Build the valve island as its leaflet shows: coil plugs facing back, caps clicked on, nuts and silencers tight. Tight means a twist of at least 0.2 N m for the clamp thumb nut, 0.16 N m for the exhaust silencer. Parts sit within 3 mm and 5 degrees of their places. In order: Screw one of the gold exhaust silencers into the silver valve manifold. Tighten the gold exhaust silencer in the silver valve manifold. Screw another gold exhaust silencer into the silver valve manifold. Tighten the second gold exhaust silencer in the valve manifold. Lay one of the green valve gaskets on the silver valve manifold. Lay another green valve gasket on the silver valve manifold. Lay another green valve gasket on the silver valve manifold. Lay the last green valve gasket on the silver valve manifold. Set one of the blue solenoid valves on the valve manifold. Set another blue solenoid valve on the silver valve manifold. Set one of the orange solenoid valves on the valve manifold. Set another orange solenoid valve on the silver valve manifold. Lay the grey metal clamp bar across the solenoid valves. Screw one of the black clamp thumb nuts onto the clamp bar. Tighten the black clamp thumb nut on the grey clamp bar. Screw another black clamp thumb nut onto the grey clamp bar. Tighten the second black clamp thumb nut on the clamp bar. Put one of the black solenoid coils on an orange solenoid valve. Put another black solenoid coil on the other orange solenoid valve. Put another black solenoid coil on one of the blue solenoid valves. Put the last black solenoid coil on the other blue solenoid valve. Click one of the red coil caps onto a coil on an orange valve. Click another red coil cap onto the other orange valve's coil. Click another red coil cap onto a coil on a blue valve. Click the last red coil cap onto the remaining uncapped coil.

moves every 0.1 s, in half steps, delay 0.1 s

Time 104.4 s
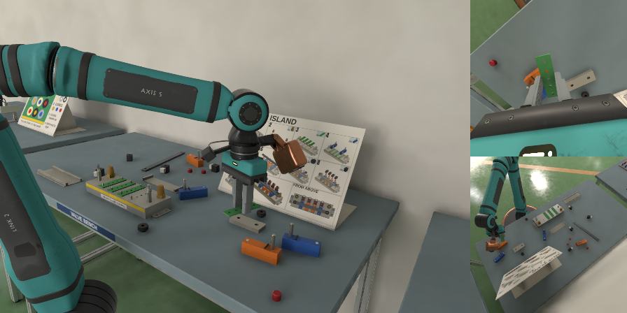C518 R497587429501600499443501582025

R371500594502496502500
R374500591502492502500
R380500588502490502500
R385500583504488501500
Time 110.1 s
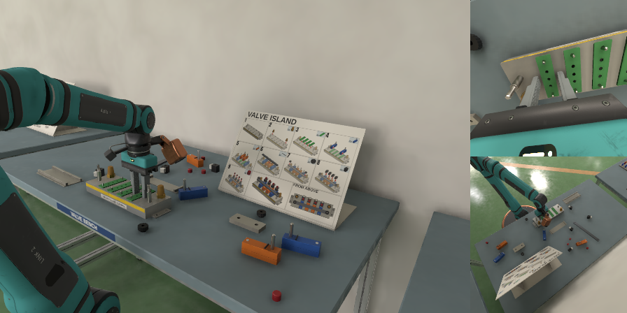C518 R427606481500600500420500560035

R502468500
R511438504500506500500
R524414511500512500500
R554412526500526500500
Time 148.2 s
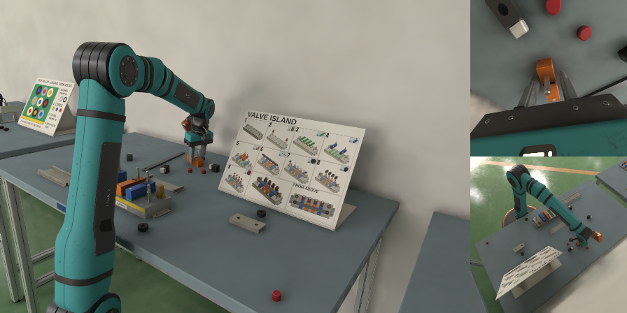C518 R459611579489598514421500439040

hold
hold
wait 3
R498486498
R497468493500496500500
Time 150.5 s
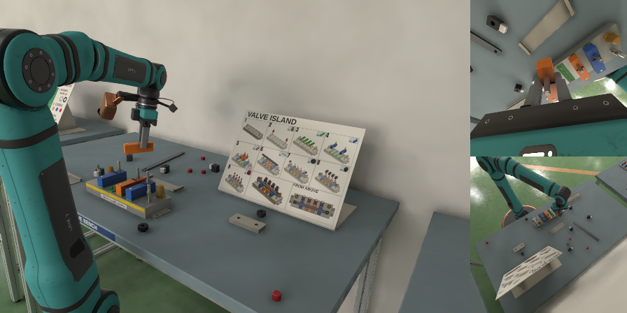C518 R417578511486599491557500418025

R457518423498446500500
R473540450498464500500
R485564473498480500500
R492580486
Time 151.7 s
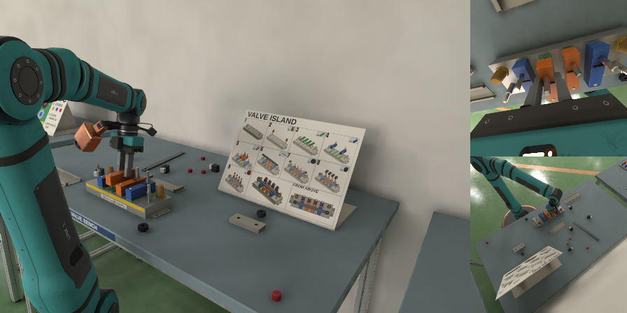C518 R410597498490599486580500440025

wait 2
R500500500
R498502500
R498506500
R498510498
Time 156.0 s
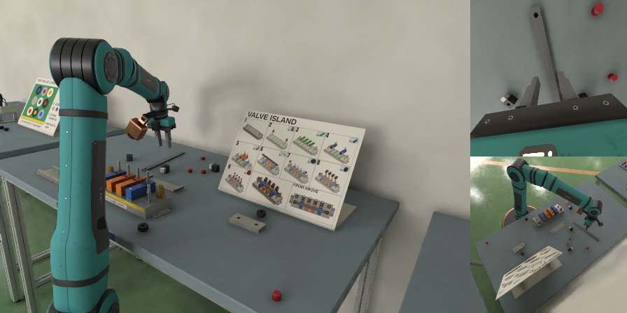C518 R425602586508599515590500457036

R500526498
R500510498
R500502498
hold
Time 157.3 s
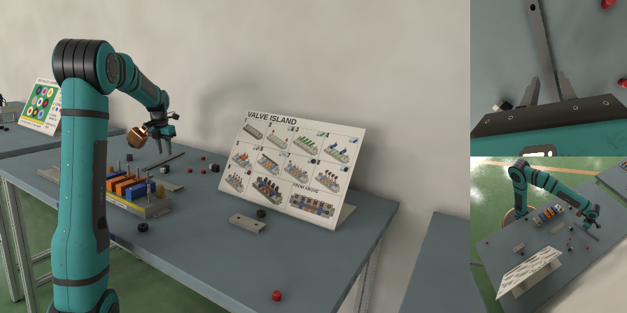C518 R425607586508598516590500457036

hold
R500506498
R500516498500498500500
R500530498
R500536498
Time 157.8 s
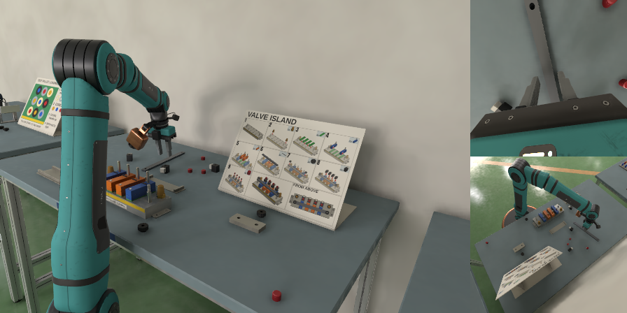C518 R425609586507598516590500457036

R500532498
R500522498
hold
hold
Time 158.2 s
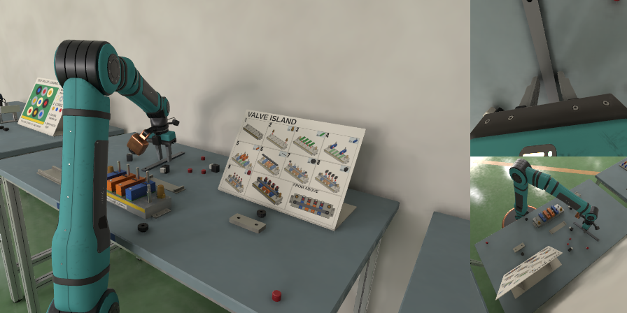C518 R425614586507598516591500457036

hold
R500498498500500500473
hold
hold
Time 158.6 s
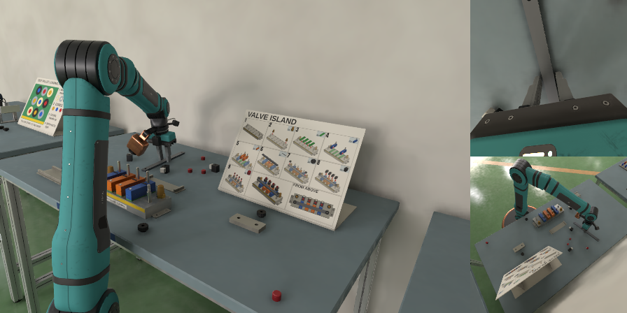C518 R425614586507599516591500457022

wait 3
R501486496
R501468494500502500500
R501432486500508500500
R497400471502516500500
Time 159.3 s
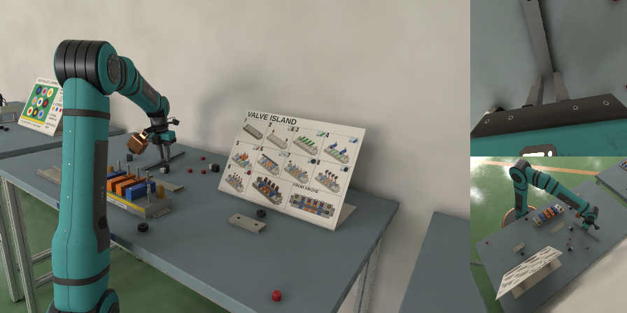C518 R425610585508599515590500456021

R493376440502532500500
R489370406500548500500
R486384377500564500500
R485408359500574500500
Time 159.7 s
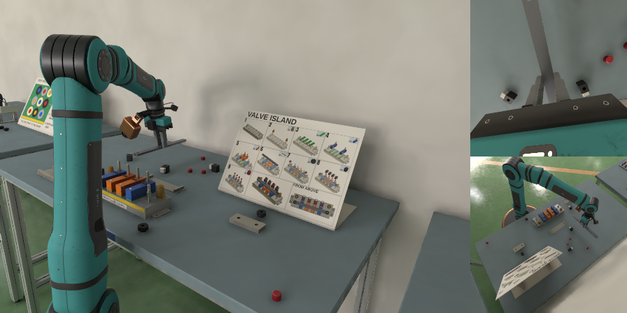C518 R423591573511598514578500437021

R483442348500580500500
R482470344500582500500
R480488342500582500500
R480496342500582500500
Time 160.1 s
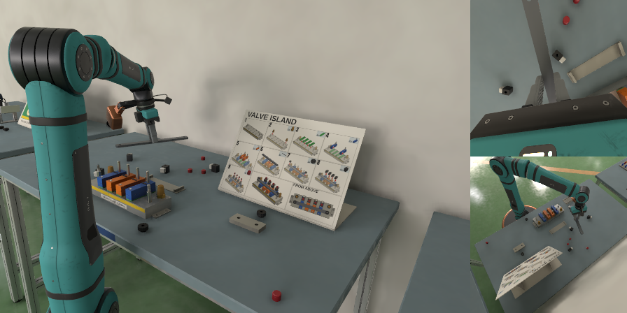C518 R420584549516598508543501410021

R478498341498582502500
R480498342498580502500
R480498344500580502500
R478498343500580500500
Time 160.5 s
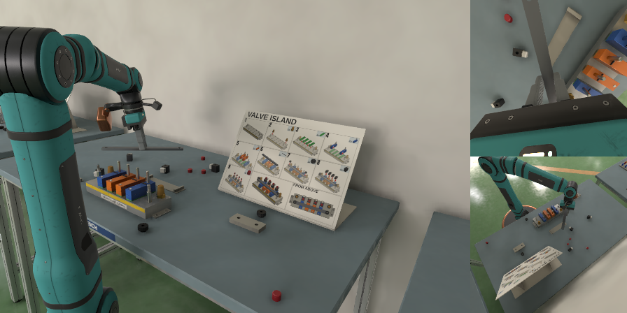C518 R417584525517598500499500400021

R477498345500580500500
R477498349498576500500
R480498364498568502500
R482498385500558502500
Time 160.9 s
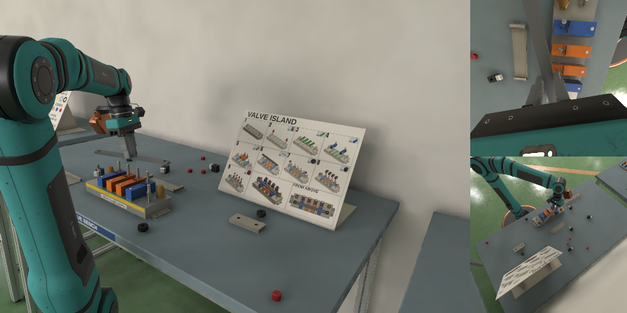C518 R413584501516598493458501409021

R487500416500542502500
R492500446500528500500
R495500471
R497504485
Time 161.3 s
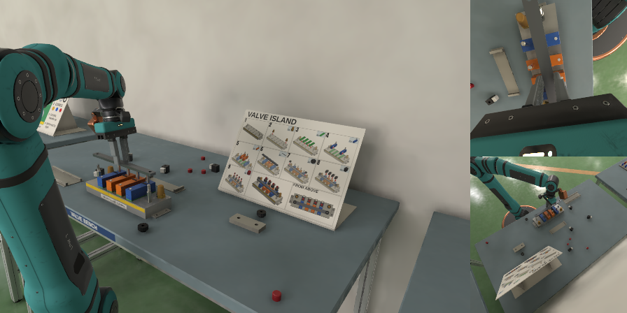C518 R411584490514599490441500419021

R497518495
R498532498
R500534498
R500526498
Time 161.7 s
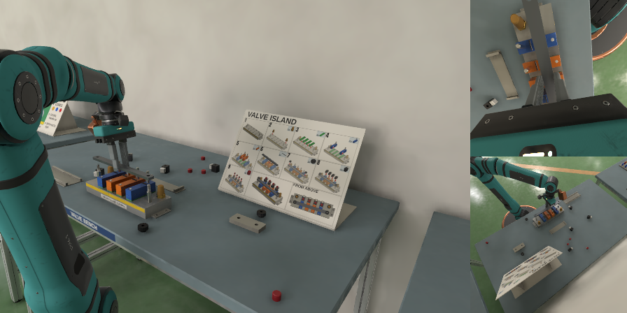C518 R411588489514598490440500420021

hold
R498506500
hold
hold
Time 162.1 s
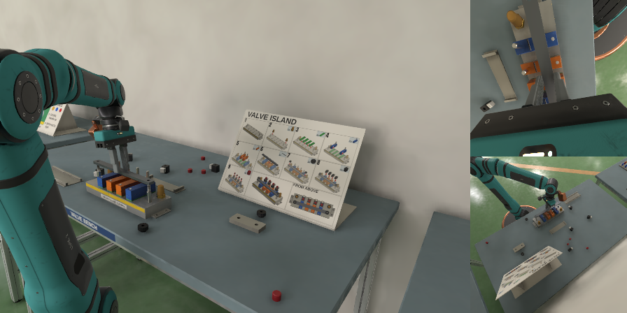C518 R411590489514598490440500420021

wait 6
R498500500
R498502500
R496506499
R498508500
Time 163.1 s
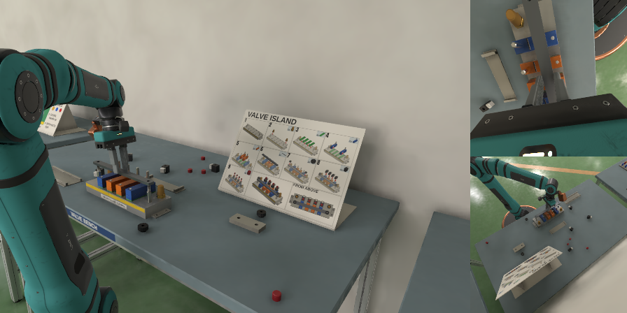C518 R411591490514598490440500420021

R498510500
R500510500
R498510498
R498512498
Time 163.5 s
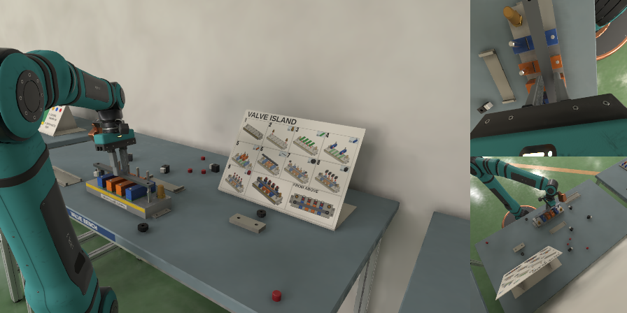C518 R411593490514598490440500420021

R498512498
R500512498
R500512498
R500512498
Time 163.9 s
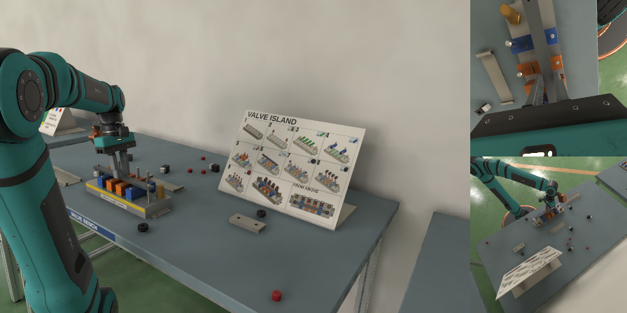C518 R411595490514598490440500420021

R498510500
R498508500
R498506500
hold
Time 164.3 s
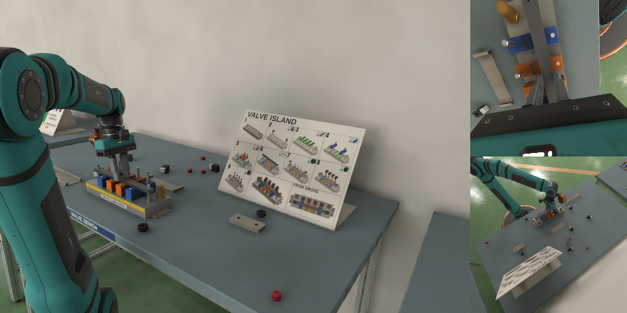C518 R411597490514598490440500420021

hold
R500502498500500500510
R500500498
R500496498
R498488498
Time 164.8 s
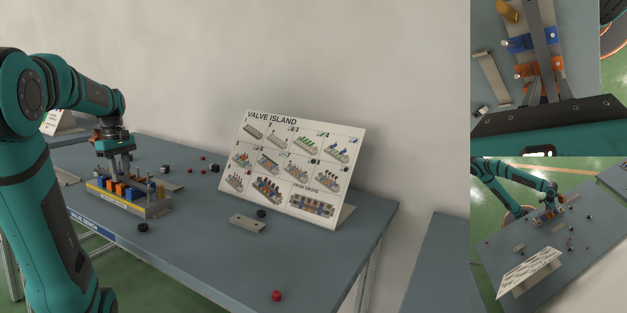C518 R411597490514598490440500420031

R498476498
R501462494502500502500
R511446482503498505500
R523440462505496507500
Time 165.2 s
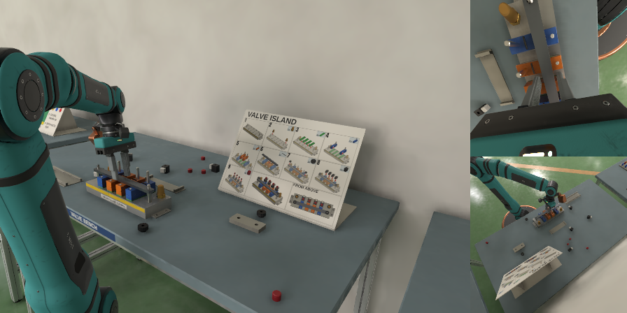C518 R411594489514599490440500420031

R535456433506484509500
R539480408508470512500
R539500387508454514500
R533506378507444516510
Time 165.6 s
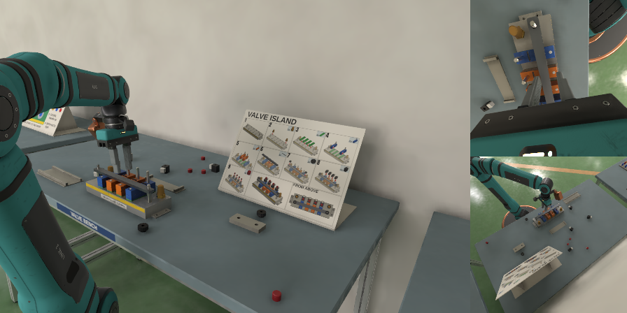C518 R416587479509599495449500414031

R531508377506442513500
R532508382504444513500
R537512397502456509500
R544516415501470504500
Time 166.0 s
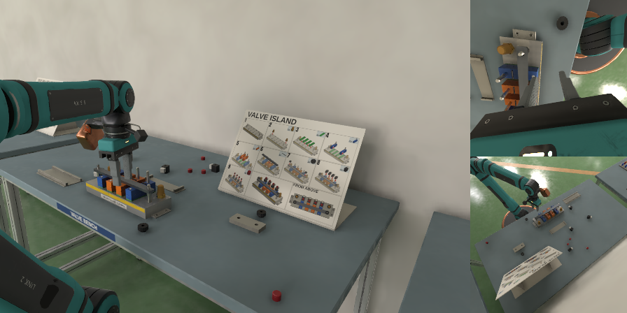C518 R422589460501600500478500402041

R549520432500482502500
R557530445498492500500
R563544457496500497500
R561558466496506497500
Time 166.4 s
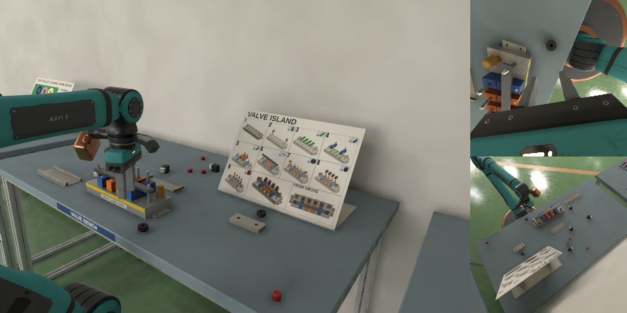C518 R429593448499600501489501401041

R551566479498510498500
R537566488498510498500
R521556494498508498500
R513542498
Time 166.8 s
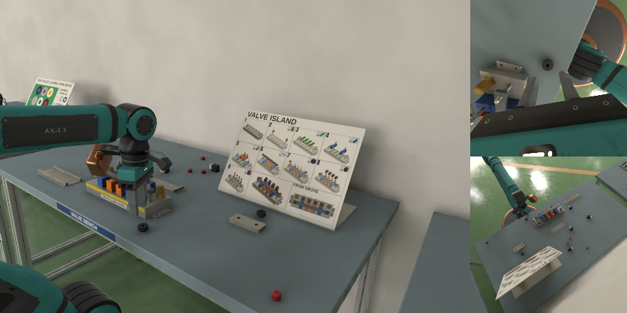C518 R437603445499600501485501401041

R506524499
R504512501
R502504500
hold
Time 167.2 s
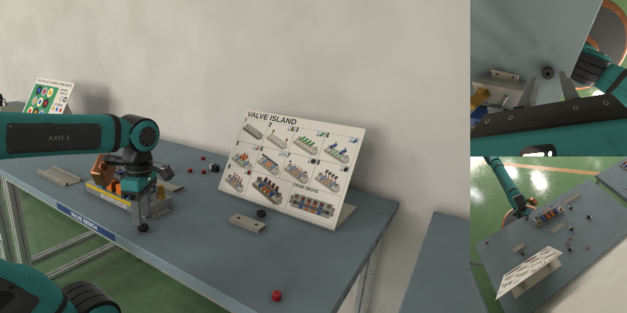C518 R438607444500600500483500401041

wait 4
R502500502
hold
hold
hold
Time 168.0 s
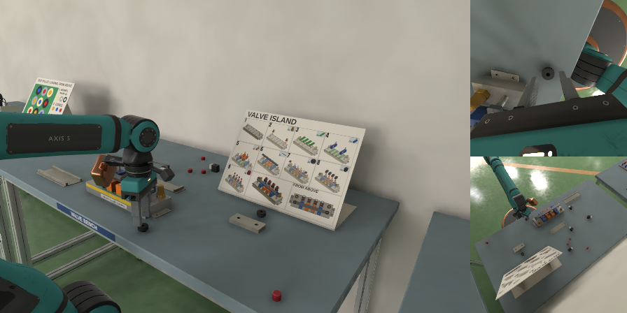C518 R438607445500600500483500401041

R502506500
R502516500
R502528500
R502536502
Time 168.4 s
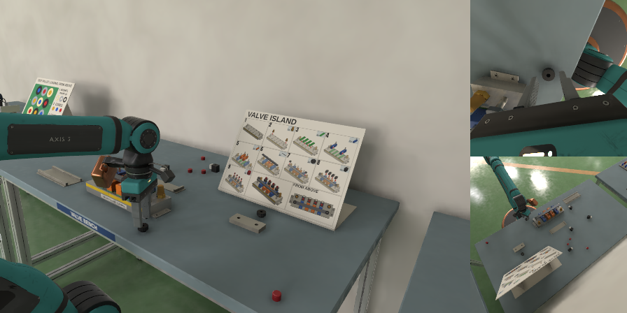C518 R438609445500600500483500401041

R502532502
R502522500
R500510500
R500504500
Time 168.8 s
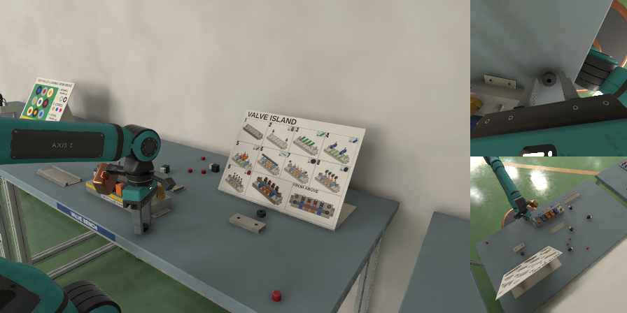C518 R438614445500600500483500401041

hold
hold
R500500500500500500473
hold
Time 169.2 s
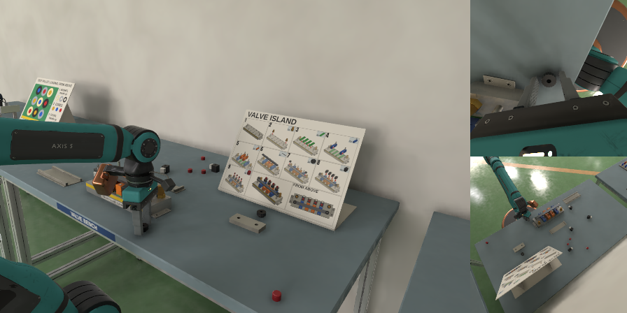C518 R438614445500600500483500401036

hold
R502498500
hold
hold
R500496500
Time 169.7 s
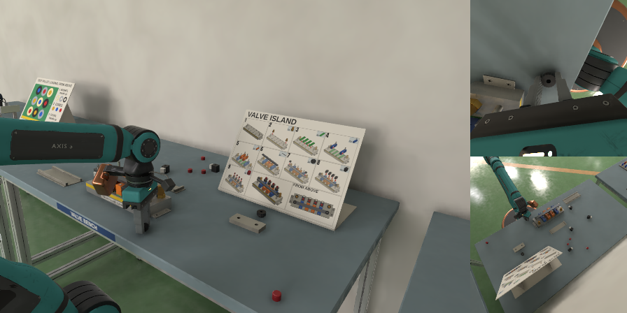C518 R438614445500600500483500401026

R500492500
R498478502500498500500
R495460505500494500500
R483438513500484502500
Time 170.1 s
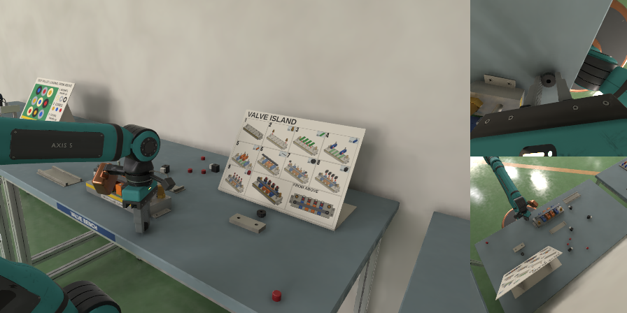C518 R438612445500600500484500401026

R471420523500474502500
R457412537500460502500
R447412547500448502500
R439426558499438504500
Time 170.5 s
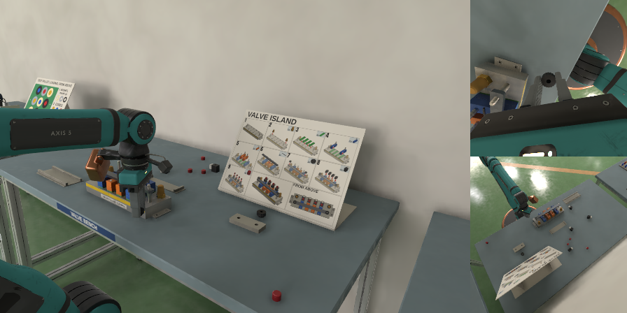C518 R433600449500600500499500400026

R436442563499430504500
R432456569499426504500
R429468575499420504500
R426480582499416504500
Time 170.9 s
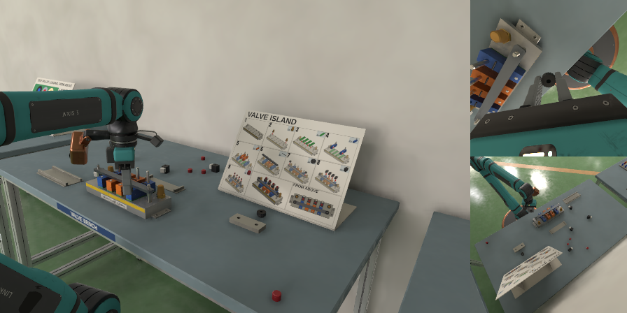C518 R423590459500600499536499407026

R420490591499414504500
R417494601499412504500
R413496606502414502500
R413494610502420502500
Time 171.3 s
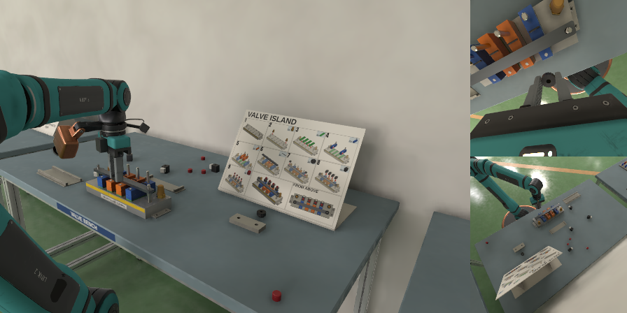C518 R411588473500600498575499433026

R414488612502426500500
R416482613502432500500
R419478611502438500500
R422476606502442500500
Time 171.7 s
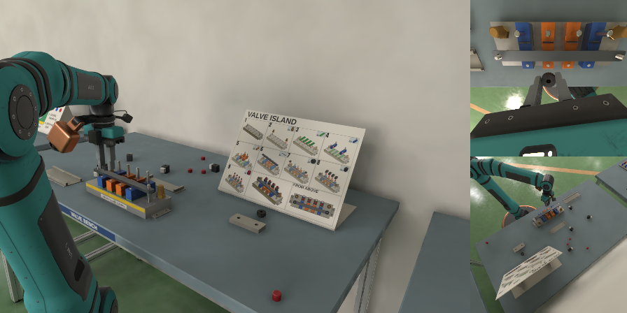C518 R398586491500600499595499469026

R432488593502448502500
R446508575502456502500
R462526552502468502500
R476534530
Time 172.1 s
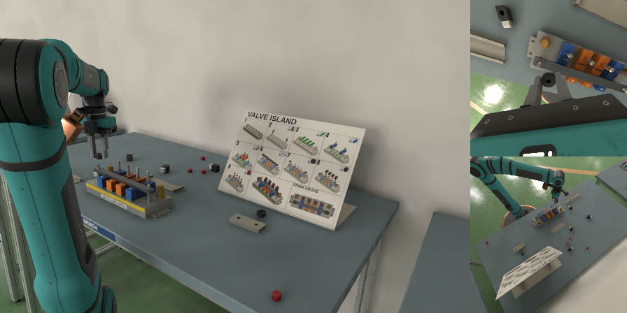C518 R388585506500600499600500496026

R490528512502490500500
R497518504
R500508500
hold
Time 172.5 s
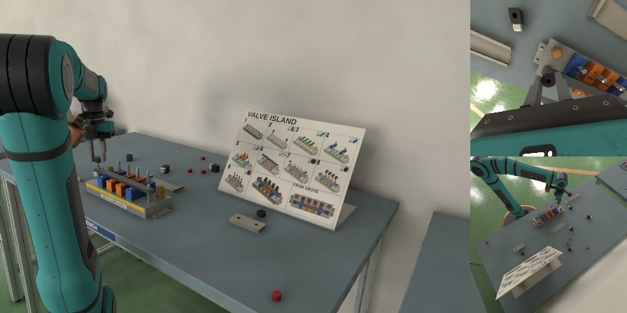C518 R386590509500600500600500503026

hold
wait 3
R499498496
hold
hold
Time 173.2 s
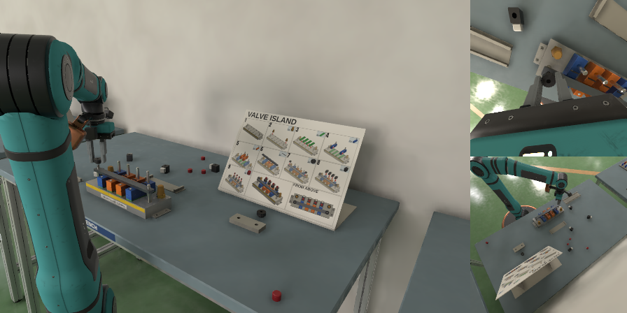C518 R386590509500600500600500503026

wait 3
R498500498
R498504498
R498510498
R500512498
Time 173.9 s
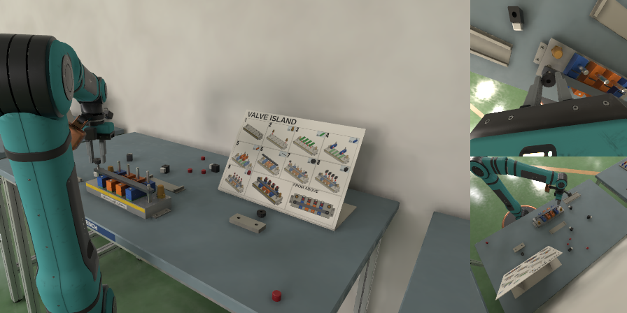C518 R385591508500600500600500503026

R500514498
R500512498
R500512498
R500508498
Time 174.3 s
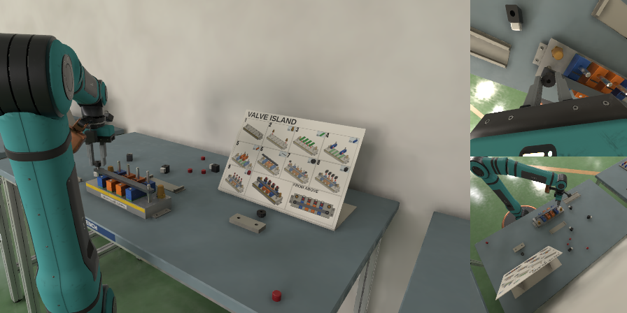C518 R385593508500600500600500503026

hold
R498500500
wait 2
R498500500500522500500
R498500500500546500500
